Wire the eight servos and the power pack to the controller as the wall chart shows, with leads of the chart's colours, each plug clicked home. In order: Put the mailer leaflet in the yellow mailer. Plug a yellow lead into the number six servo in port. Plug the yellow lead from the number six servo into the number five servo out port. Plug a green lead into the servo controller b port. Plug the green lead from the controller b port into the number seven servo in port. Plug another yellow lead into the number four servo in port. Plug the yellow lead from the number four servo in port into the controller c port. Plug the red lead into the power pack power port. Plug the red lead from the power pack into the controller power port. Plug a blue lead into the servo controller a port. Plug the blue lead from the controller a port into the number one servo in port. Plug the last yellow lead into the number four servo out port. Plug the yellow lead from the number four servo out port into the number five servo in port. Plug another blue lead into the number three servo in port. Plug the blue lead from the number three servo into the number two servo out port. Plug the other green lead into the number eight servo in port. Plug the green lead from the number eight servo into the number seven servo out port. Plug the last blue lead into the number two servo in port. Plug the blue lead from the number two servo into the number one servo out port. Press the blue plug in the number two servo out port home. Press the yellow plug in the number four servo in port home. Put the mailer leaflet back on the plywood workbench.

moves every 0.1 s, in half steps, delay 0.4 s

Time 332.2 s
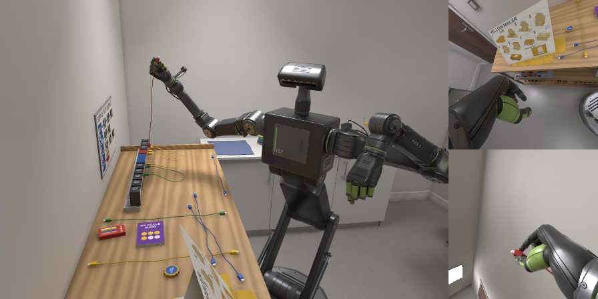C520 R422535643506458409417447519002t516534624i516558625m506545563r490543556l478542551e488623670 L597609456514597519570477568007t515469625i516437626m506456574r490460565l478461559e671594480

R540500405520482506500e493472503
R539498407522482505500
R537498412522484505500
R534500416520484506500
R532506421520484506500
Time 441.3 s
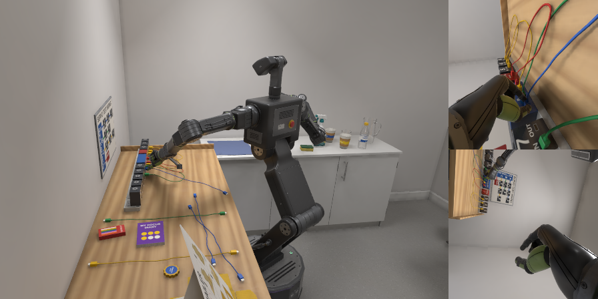C520 R583611796420526554440458432007t515531624i515563626m507543574r490540566l479539560e657654739 L401679660424565499498496400001t518464624i516441625m507455563r490457556l478458551e466602583

hold
hold
hold
Lt498488496i502514495
Lt500499500i500501500
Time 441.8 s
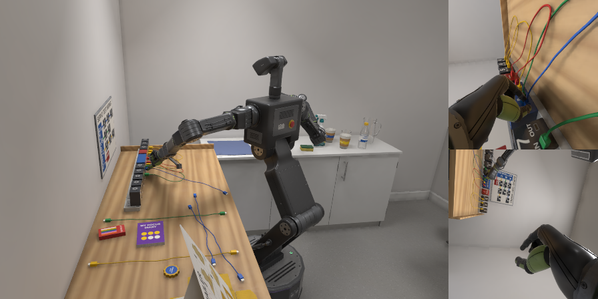C520 R583611796420526554440458432007t515531624i515563626m507543574r490540566l479539560e657654738 L400679660424565500497496400001t518464624i516441625m507455563r490457556l478458551e466602584

Lt500502500i500498500
Lt500504500i500497500
hold
Lt500502500
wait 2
L503494501
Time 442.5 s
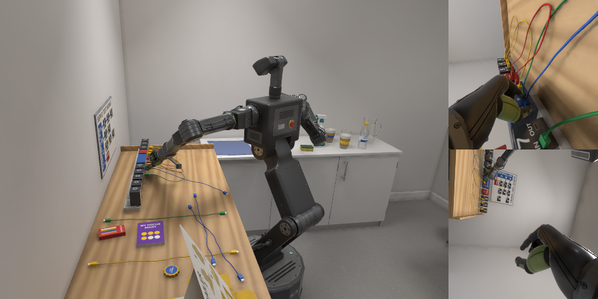C520 R583611796420526554440458432007t515531624i515563626m507543574r490540566l479539560e657654738 L400679660424565499497496400005t518467624i516438626m507455563r490457556l478458551e466601583

L503490501
L507480501m500500502r500501501l500501501
L514464502t499500500r500501502l500500503
L526452499498502501500t498501500m500503504r500503503l501502505
L538446491497504497500m500503505r500501505l500501503
L551454481492508493500t498505500i499496499m500500504l501503504
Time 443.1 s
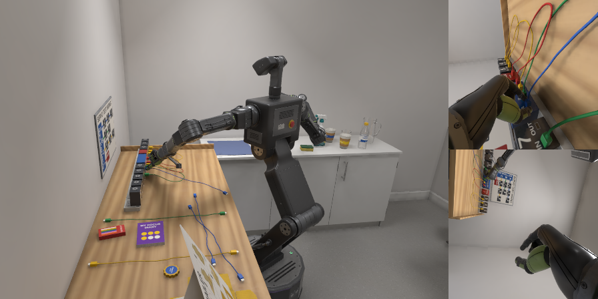C520 R583611796420526554440458432007t515531624i515563626m507543574r490540566l479539560e657654738 L400678660424565499497496400007t518468624i516438626m507455563r490457556l478458551e466601583

L566472467488512488500m500500503r500500503l501501504
L576490460483516483500m499498505r500500502l501501503
L579504461480518481500m499499504r500500502
L577512466476518478500m499499503r500500502l500500501
L571514472474516477500m500500502r500500502l500500501
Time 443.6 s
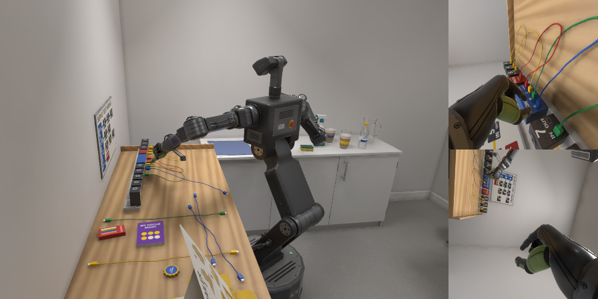C520 R583611796420526554440458432007t515531624i515563626m507543574r490540566l479539560e657654738 L410667657426568500493492401009t516471624i515436625m507457568r490459561l478461556e475592575

L565514479474514477500r500500502
L559514486474514477500r500500502
L556514487474514477500m500500501e467424586
L550512490476510478500e476452566
L548508489479508479500e491490519
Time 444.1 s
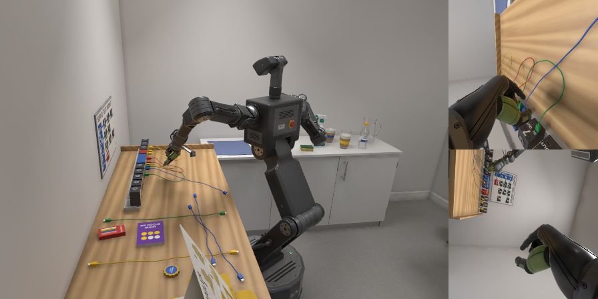C520 R583610796420526554440458432007t515531624i515563626m507543574r490540566l479539560e657654738 L429668648438578496476476406013t515473624i515433625m506456573r490460564l478461559e477573579

L551504487479510474500
L555500486479512470500
L559498484481512469500
L559496484481510469500
L558498482483510468500
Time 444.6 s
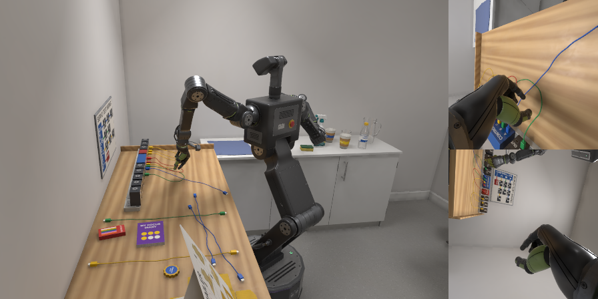C520 R583611796420526554440458432007t515531624i515563626m507543574r490540566l479539560e657654738 L445672644455588482459462417013t515473624i515433625m506457574r490460566l478461559e471559593

L560500477485510467500
L563502473488508466500
L565504470489508463500e492516497
L568504466489508463500
L573504462489506463500
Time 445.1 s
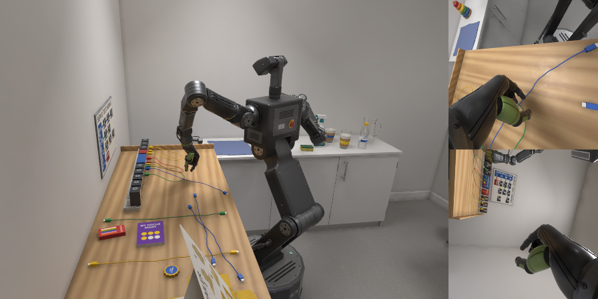C520 R583611796420526554440458432007t515531624i515563626m507543574r490540566l479539560e657654738 L462672639479593471439464429013t515473624i515433625m506457574r490460566l478461559e471563590

L576504456489506463500
L580504450492504464500
L580508450493502466500
L577516451494502468500
L561528461495502474500
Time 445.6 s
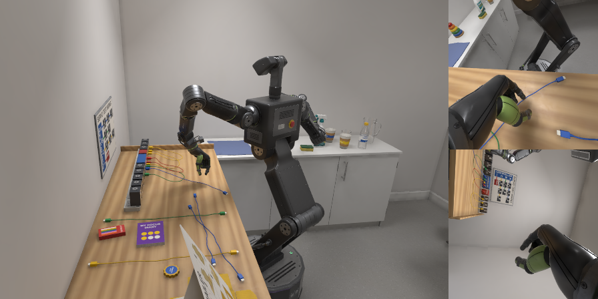C520 R583611796420526554440458432007t515531624i515563626m507543574r490540566l479539560e657654738 L482673629508592462425480437013t515473624i515433625m506457574r490460566l478461559e469568589

L542536472497502484500
L523534483498502492500
L510526493
L502514499
hold
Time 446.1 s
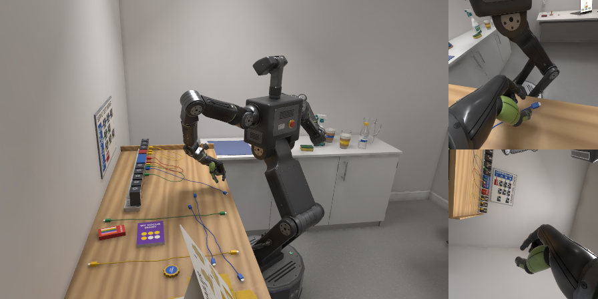C520 R583611796420526554440458432007t515531624i515563626m507543574r490540566l479539560e657654738 L500677617530585457421498439013t515473624i515433625m506457574r490460566l478461559e467573589

hold
hold
L498500501502500499500
hold
L500498500
hold
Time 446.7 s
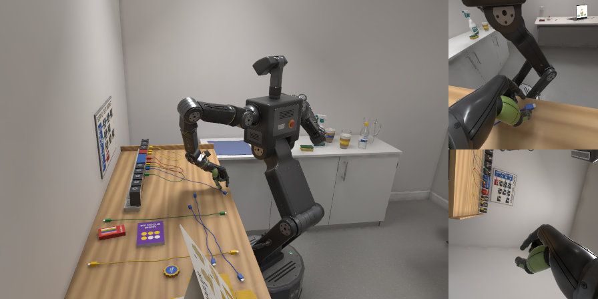C520 R583611796420526554440458432007t515531624i515563626m507543574r490540566l479539560e657654738 L504683615533584456420500440013t515473624i515433625m506457574r490460566l478461559e465580588

hold
hold
L500502500
L500506500
L502512499500498500500
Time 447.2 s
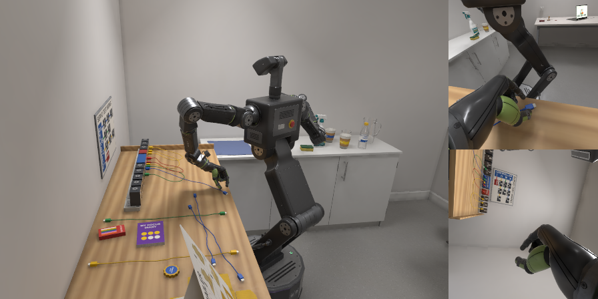C520 R583611796420526554440458432007t515531624i515563626m507543574r490540566l479539560e657654738 L504683615533584457420501440013t515473624i515433625m506457574r490460566l478461559e465579588

L504516498
L504520498500498500500
L504520498
L502518499
L500514500
L498510501
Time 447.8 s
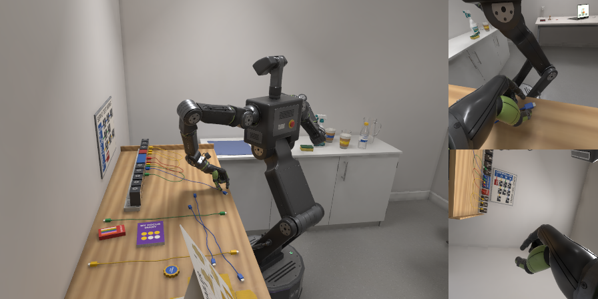C520 R583611796420526554440458432007t515531624i515563626m507543574r490540566l479539560e657654738 L504686615534584458421501439013t515473624i515433625m506457574r490460566l478461559e464583588

hold
L500502500
hold
L500502500t499496500i501503500
hold
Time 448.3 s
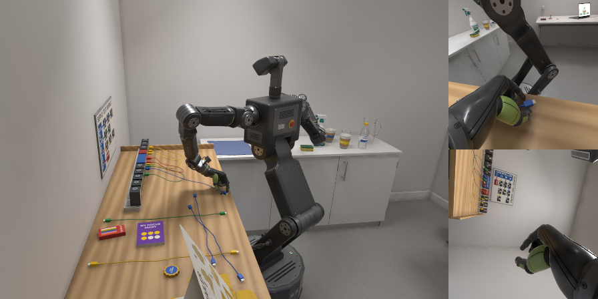C520 R583611796420526554440458432007t515531624i515563626m507543574r490540566l479539560e657654738 L504690615534584457421501439013t516473624i515433625m506457574r490460566l478461559e464586588

Li500503500
Lt498495500i499503500
Li500503501
Lt498495500i500504501
Lt498494499i501505500
Lt498494500i501507500
Li501507500
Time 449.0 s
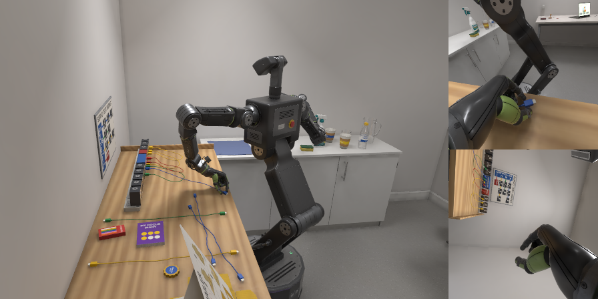C520 R583611796420526554440458432007t515531624i515563626m507543574r490540566l479539560e657654738 L504690615534584457421501439009t517471625i515436625m506457574r490460566l478461559e464586588

Lt499495498i501506498
Lt500486495i502515494m500500498r500500498l501500498
Lt501477490i504523489m500500497r500500497
Lt501474489i504524488m500500497l501500497
Lt501473489i505524489m500500497r500500497
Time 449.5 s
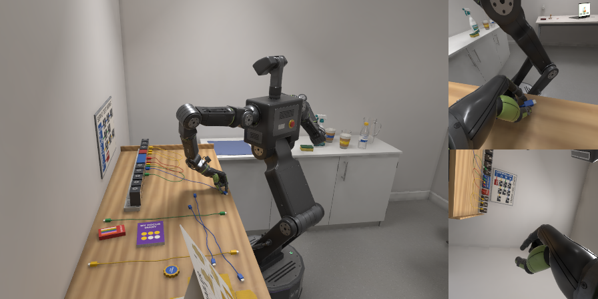C520 R583611796420526554440458432007t515531624i515563626m507543574r490540566l479539560e657654738 L504689615534584457421501439003t517467625i516441627m506457574r490460566l478461559e464586588

Lt501474490m500500497r500500497l501500497
Li504525489m500500497
Lm500500497r500500497l500500498
L500496500m500500497l500500498
L499484503
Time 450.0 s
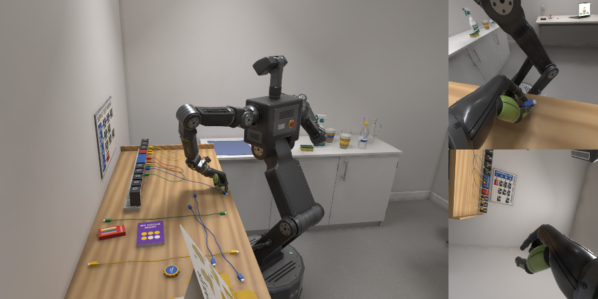C520 R583611796420526554440458432007t515531624i515563626m507543574r490540566l479539560e657654738 L504690615534584457421501439001t517465624i517443625m506456571r490460563l479461557e464586588

L495464503500502500500t501478491i504522490m500500497r500499497l500499498
L487444501499506503500t501485495i503515494m500500497
L477436498498510505500t500488496i502512495e513430514
L462436493498516510500m500499498r499499499l500499499
L447444485500524513500t501486495i502515494
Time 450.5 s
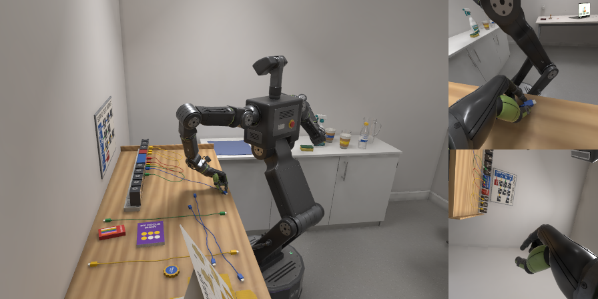C520 R583611796420526554440458432007t515531624i515563626m507543574r490540566l479539560e657654738 L504688615534584458421501439001t516465624i516442626m506456566r490460559l479461553e464583588

L434456477500530515500t502483494i503518493r500499499l500499499
L429464476499532518500t502481493i503521492r500498499
L427466476499534518500t502479492i503523490l500499500
L433468483499534516500t502481493i502521492
L436468490498536514500t501488497i502513496
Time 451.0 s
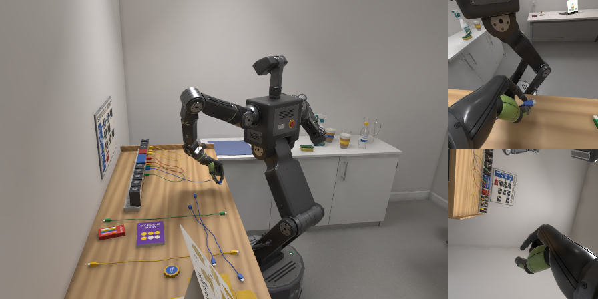C520 R583611796420526554440458432007t515531624i515563626m507543574r490540566l479539560e657654738 L494672612519586453413493452002t516465624i517442626m506455563r490459557l478459551e470565591

L437468498499536512500e504478514
L440468504498538510500
L442470507495538509500t502488496
L442472509495538509500
L443474511494536507500
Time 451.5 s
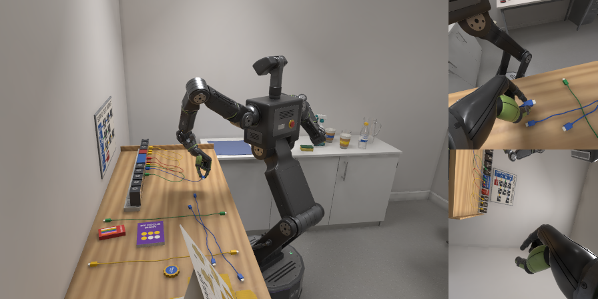C520 R583611796420526554440458432007t515531624i515563626m507543574r490540566l479539560e657654738 L477664608494587451404481478002t516465624i516442626m506455563r490457556l478458551e473558592

L442478514495538504500
L442484518495538503500
L444488522493538503500e479510521
L445494523492538502500e476510524
L444496522493538499500
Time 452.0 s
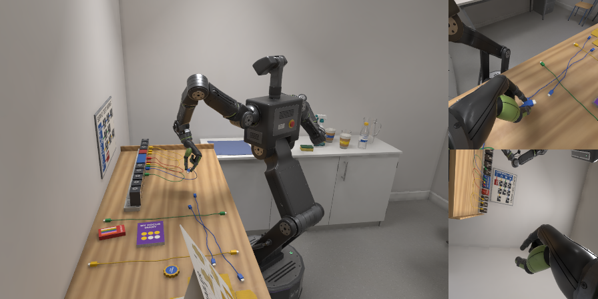C520 R583611796420526554440458432007t515531624i515563626m507543574r490540566l479539560e657654738 L458656610469584455405473516002t516465624i516442626m506455563r490457556l478458551e472556596

L446500521493536499500
L450508521493538499500
L452516520492538497500t501487496i502514495
L454518519491538495500t501488496i502513495
L456520518490536493500
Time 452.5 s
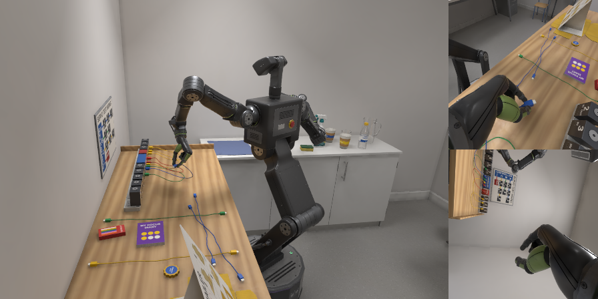C520 R583611796420526554440458432007t515531624i515563626m507543574r490540566l479539560e657654739 L442653616454581464417474549002t516465624i516442626m506455563r490457556l478458551e466560601

L456524518492536493500t502485495i503515494e475516531
L459528517492536493500t501488496i502512496
L461530516490538492500t501485495i502515495
L462534513490536492500t501487496i502513496
L464538512490534492500t502485495i503515494
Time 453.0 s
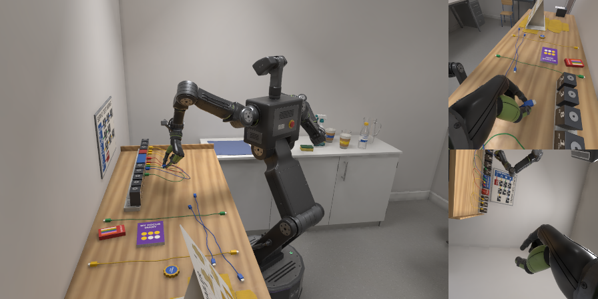C520 R583611796420526554440458432007t515531624i515563626m507543574r490540566l479539560e657654738 L429658622447581475438483576002t516466624i516442626m506455563r490457556l478458551e459566608

L465542510490528493500t502483494i503518493
L468546506494522496500t502480493i503520492
L475542503497514497500t502478492i504522491
L485532500497508499500t502476490i504524489
L493518499t502478491i504523490
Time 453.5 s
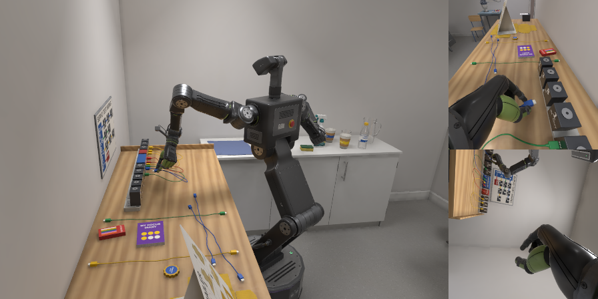C520 R583611796420526554440458432007t515531624i515563626m507543574r490540566l479539560e657654738 L419668626447583484465496593002t517466624i516442626m506455563r490457556l478458551e452572617

Lt501486495i503515494
Lt501489497i500513495
L502498499
hold
Li501512496
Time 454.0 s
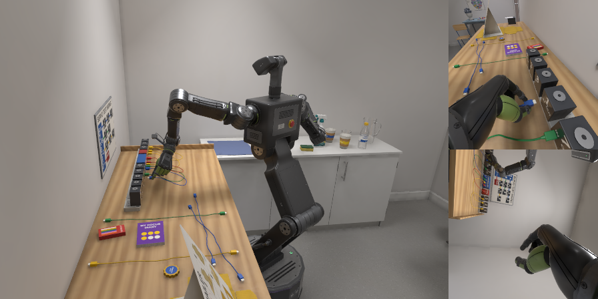C520 R583611796420526554440458432007t515531624i515563626m507543574r490540566l479539560e657654738 L413677627447584486473499596001t517465624i519442626m506455563r490457556l478458551e450577622

hold
hold
hold
hold
L500500500
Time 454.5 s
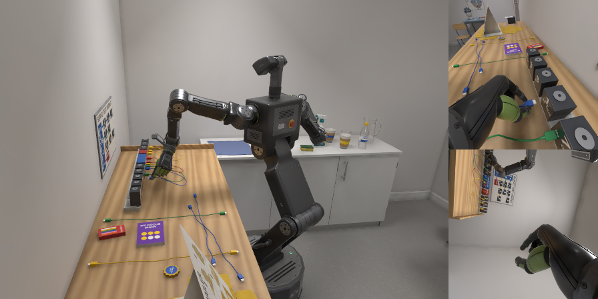C520 R583611796420526554440458432007t515531624i515563626m507543574r490540566l479539560e657654738 L414677627447584486473499596002t517466625i516442626m506455563r490457556l478458551e450577621

L498504501
L494506501
L492508502
L491508500
L488506499
L488502499
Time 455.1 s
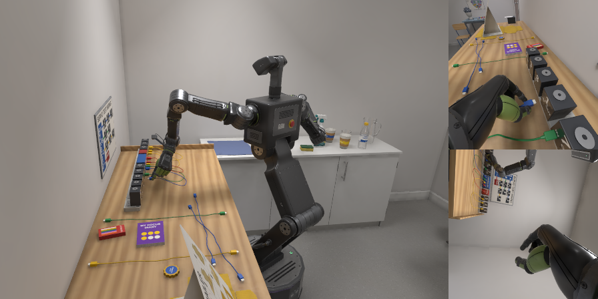C520 R583611796420526554440458432007t515531624i515563626m507543574r490540566l479539560e657654738 L413678627447584486473499596002t517466625i516442626m506455563r490457556l478458551e449577622

L490500498
L495498498
L497498499
hold
hold
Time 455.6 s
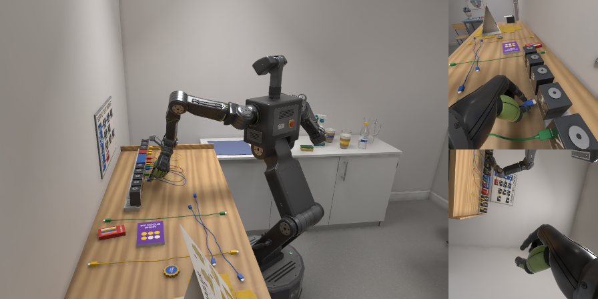C520 R583611796420526554440458432007t515531624i515563626m507543574r490540566l479539560e657654738 L410679627447584486473499596002t517466625i516442626m506455563r490457556l478458551e449579623

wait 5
L499496498
L497496497
L494498496
L492498497
L490498498
L488500499t502487495i502514495
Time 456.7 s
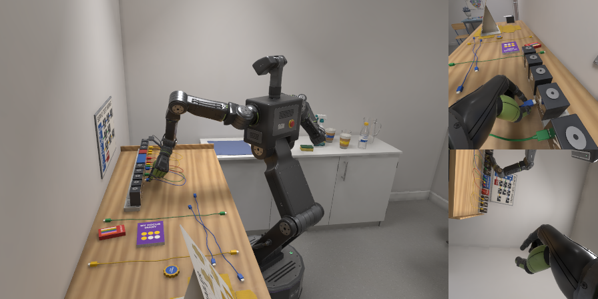C520 R583611796420526554440458432007t515531624i515563626m507543574r490540566l479539560e657654738 L409679627447584486473499596002t517466625i516442626m506455563r490457556l478458551e449579623

L488502499t503484494i503517494
L484502499t504482493i503519492
L482500499t504480492i504522491
L481500498t505478492i505524490
Lt505476490i505526488
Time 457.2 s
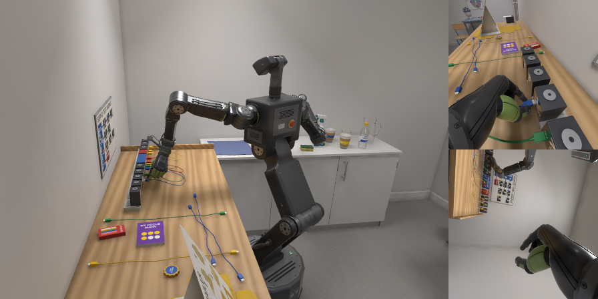C520 R583611796420526554440458432007t515531624i515563626m507543574r490540566l479539560e657654738 L408679626447584486473499596002t516465624i516441626m506455563r490457556l478458551e449579623

hold
hold
L481502498
L479502497
L479502497
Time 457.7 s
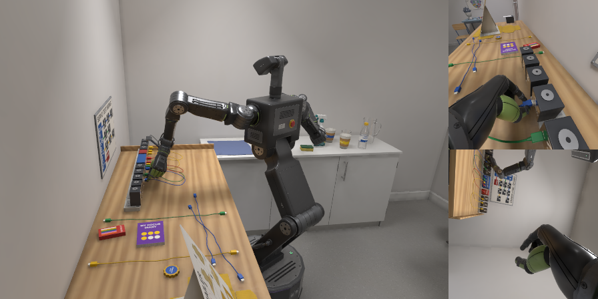C520 R584611796420526554440458432007t515531624i515563626m507543574r490540566l479539560e657654738 L407679626448584486473499596001t515464624i516441626m506455563r490457556l478458551e449580624

L479500497
L480502496t508478491
Lt504477491i505527488
L492502497
L501500497
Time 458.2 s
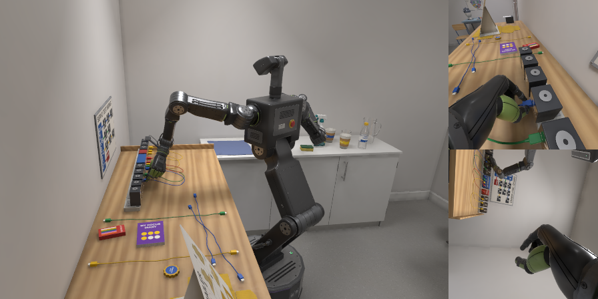C520 R584611796420526554440458432007t515531624i515563626m507543574r490540566l479539560e657654738 L406679626448584486473499596000t513463623i516441626m506455563r490457556l478458551e449580623

L505500497
L508498498
L506498499
Lt502482493i503519492
L500498500t502480492i503521491
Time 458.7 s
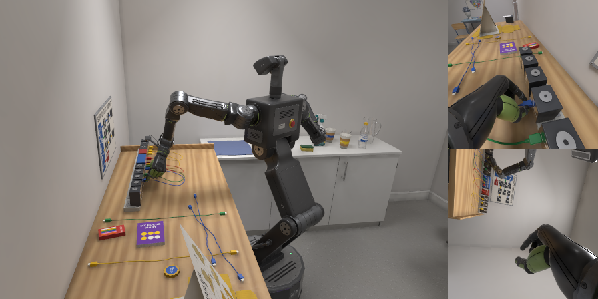C520 R583611796420526554440458432007t515531624i515563626m507543574r490540566l479539560e657654738 L406679626447584486473499596001t513464624i516441626m506455563r490457556l478458551e449579623

L495498498t503477491i504523490
Lt503479492i504522491
L497498499t503482494i504519493
Lt503480492i504521491
Lt503478491i504524490
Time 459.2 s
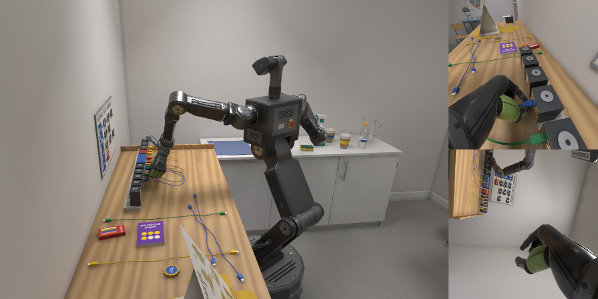C520 R583611796420526554440458432007t515531624i515563626m507543574r490540566l479539560e657654738 L406679625447584486473499596001t514464624i516442626m506455563r490457556l478458551e449579623

Lt503476490i503526488
hold
Rt500496500i500504500 Lt503482493i502520492
R493502499497500499500 Lt501494498i501507498
R486504498492498497500 Lt500501500i500499500
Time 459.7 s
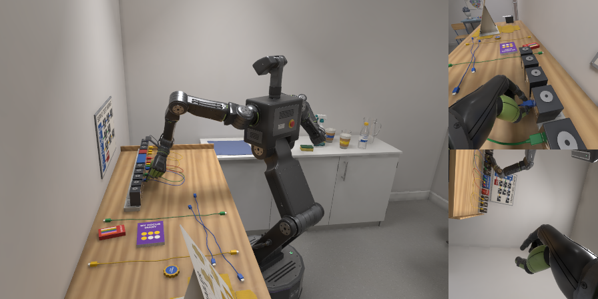C520 R583611796420526554440458432007t515531624i515563626m507543574r490540566l479539560e657654738 L406679625447584486473499596001t514464624i517441626m506455563r490457556l478458551e449579623

R473510499483496492500 L497492499t500503500i498497500
R460516499477494489500 L502486499t500503500i499496500
R449520499472490487500 L509472500
R446522498467490487500 L518458505m500500501r500501501l500500501
R447524496466492485500 L525442515503500501500t501501500i499500499m500501505r500502504l501502503
